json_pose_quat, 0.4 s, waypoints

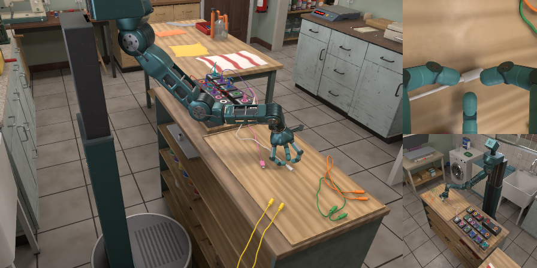R 569 -345 911, 19 -41 -89, -60 -77 23, 28, tips 0 -22 137, 19 11 137, -19 11 137. Base. Camera -170 -1155 1717, 34 77 -54, 92 -39 1
{"arm": {"position": [0.569, -0.345, 0.911], "rotation": [0.172, 0.927, -0.295, 0.155], "gripper": 0.028, "thumb": [0.000, -0.022, 0.137], "index": [0.019, 0.011, 0.137], "middle": [-0.019, 0.011, 0.137]}, "base": [0.000, 0.000, 0.000]}

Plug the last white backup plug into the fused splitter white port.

{"arm": {"position": [0.571, -0.348, 0.892], "rotation": [0.173, 0.926, -0.296, 0.157], "index": [0.019, 0.011, 0.136], "middle": [-0.018, 0.011, 0.137]}}
